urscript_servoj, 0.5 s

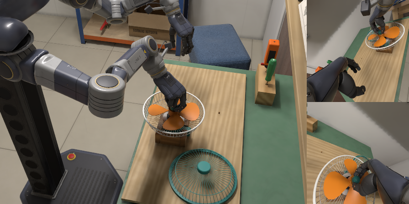R joints 10 87 -100 91 50 -90 107, 513 -17 169, 0 1 -100, 92 -39 0, 17, tips 15 31 124, 24 62 126, 6 62 125, -10 43 56, -22 42 51. L joints 64 52 -58 104 64 -88 -15, 481 259 217, 0 0 -100, -81 58 0, 48, tips 15 -15 124, 23 -78 126, 6 -78 126, -10 -40 66, -21 -40 59. Torso joints 622. Base. Camera 642 -917 1052, -16 70 -69, 98 22 0
servoj([0.1832, 1.5099, -1.7446, 1.5824, 0.8787, -1.5669, 1.8682]) # right
rq_move(211) # right
set_thumb([0.015, 0.031, 0.124]) # right
set_index([0.024, 0.062, 0.126]) # right
set_middle([0.006, 0.062, 0.125]) # right
set_ring([-0.010, 0.043, 0.056]) # right
set_little([-0.022, 0.042, 0.051]) # right
servoj([1.1164, 0.9084, -1.0129, 1.8089, 1.1254, -1.5302, -0.2700]) # left
rq_move(127) # left
set_thumb([0.015, -0.015, 0.124]) # left
set_index([0.023, -0.078, 0.126]) # left
set_middle([0.006, -0.078, 0.126]) # left
set_ring([-0.010, -0.040, 0.066]) # left
set_little([-0.021, -0.040, 0.059]) # left
set_torso([0.622])
set_base([0.000, 0.000, 0.0000])

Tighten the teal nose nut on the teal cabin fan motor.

servoj([-0.1430, 1.5627, -1.8163, 1.0462, 1.3293, -1.8996, 2.5346]) # right
rq_move(251) # right
set_thumb([0.017, 0.043, 0.120]) # right
set_index([0.023, 0.055, 0.124]) # right
set_middle([0.006, 0.057, 0.123]) # right
set_ring([-0.010, 0.043, 0.055]) # right
servoj([1.1156, 0.9083, -1.0120, 1.8110, 1.1251, -1.5317, -0.2679]) # left
set_index([0.024, -0.079, 0.126]) # left
set_middle([0.006, -0.079, 0.125]) # left
set_base([0.000, 0.000, 0.0001])
